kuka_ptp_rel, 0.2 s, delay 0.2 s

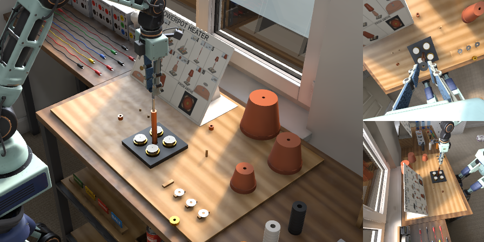R joints 18 27 18 97 -10 58 15, 528 -38 262, 0 0 -100, -21 -98 0, 29. Torso joints 357. Base. Camera -378 -1082 1217, 55 56 -62, 71 -70 0

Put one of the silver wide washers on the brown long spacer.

PTP_REL {A1 -0.09, A2 0.32, A3 -0.10, A4 0.26, A5 -0.12, A6 -0.58, A7 0.09}
GRIP(21.1)
